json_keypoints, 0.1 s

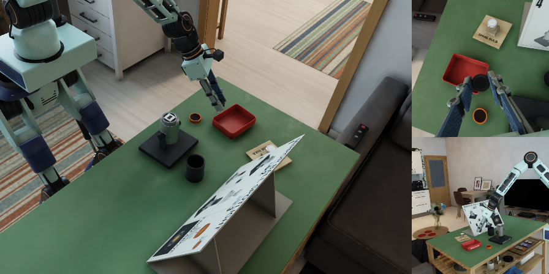R 553 268 899, 47 23 -86, 44 -90 0, 33. Base. Camera 1016 -513 1670, -37 58 -72, 79 61 9
{"arm": {"points": [496.7, 240.6, 1001.4, 540.9, 291.5, 898.8, 564.2, 244.3, 898.8]}, "base": [0.0, 0.0, 0.000]}

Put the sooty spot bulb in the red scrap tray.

{"arm": {"points": [515.9, 280.9, 977.9, 566.8, 319.5, 875.8, 576.4, 301.7, 875.8]}, "base": [-0.1, 0.0, 0.000]}
